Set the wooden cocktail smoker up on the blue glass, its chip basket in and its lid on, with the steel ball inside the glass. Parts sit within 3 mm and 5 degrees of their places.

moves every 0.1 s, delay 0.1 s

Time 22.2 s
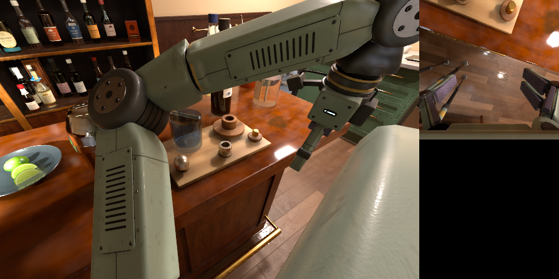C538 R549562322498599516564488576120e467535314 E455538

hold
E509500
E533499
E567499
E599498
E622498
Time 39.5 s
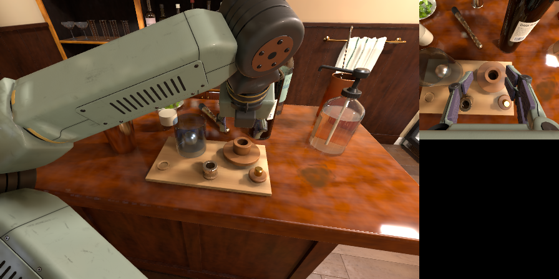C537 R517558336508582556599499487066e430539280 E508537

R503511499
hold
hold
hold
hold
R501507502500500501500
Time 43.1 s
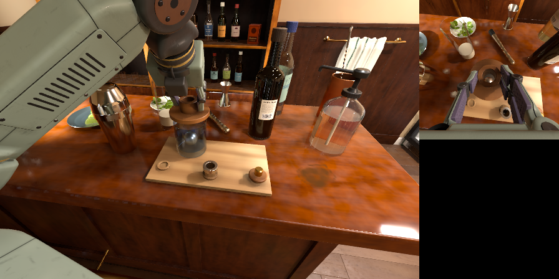C537 R485545345501579562600500498045e421548269 E508537

hold
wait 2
R501501500
R501503500
R500504500
R499505500
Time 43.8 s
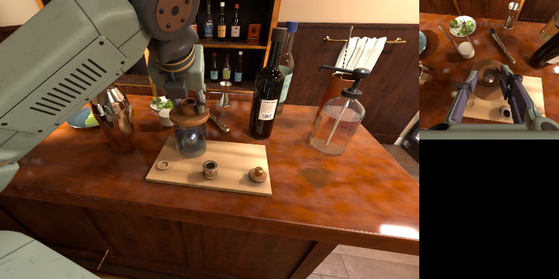C537 R485546345501579562600500498045e421549269 E508537

R500505500
R500505500
R500505500
R500500500
hold
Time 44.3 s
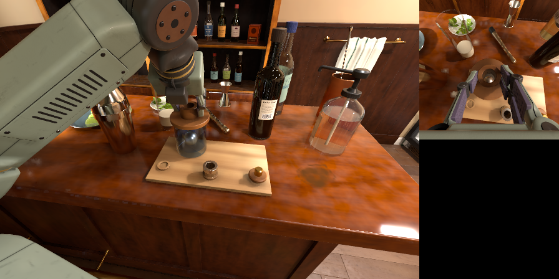C537 R485548345502578562600499498045e420550269 E508537

R500499501
hold
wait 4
R500501500
R500502500
hold
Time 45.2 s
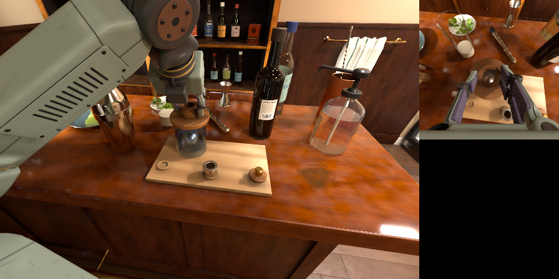C537 R485548345501579562600500498045e420550269 E508537

R500502500
hold
hold
R499501500
R500501501
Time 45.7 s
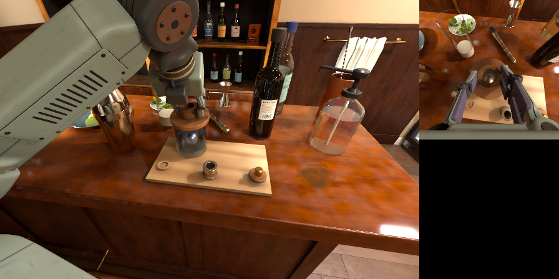C537 R485548345502578562600500498045e420550269 E508537

R500501502
R501501502
R501502500
hold
R501501499
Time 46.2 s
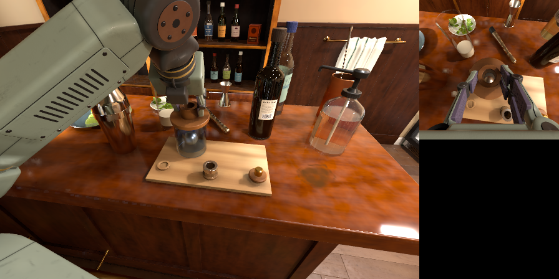C537 R485548345501578562600500498045e420550269 E508537

R500501501
hold
hold
R500501501500499500500
R500501500
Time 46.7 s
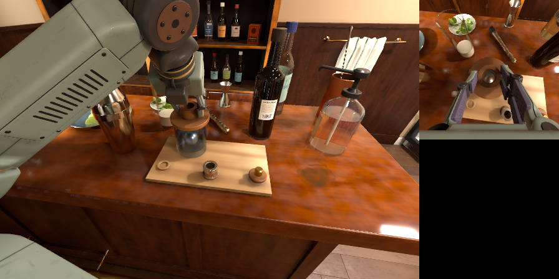C537 R485548345501579562600500498045e420550269 E508537

hold
R499501500
R499501501
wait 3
R500502500
R499501500
R498501501
hold
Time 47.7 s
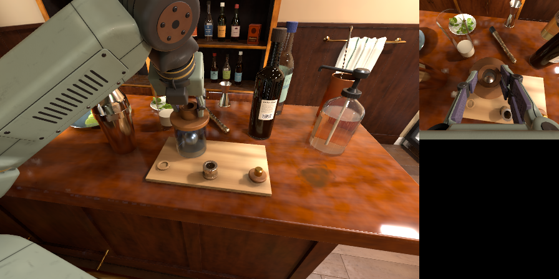C537 R485548345501579562600500498045e420550269 E508537

R499501501
R500501501500501501500
hold
hold
R499502502
R498501503
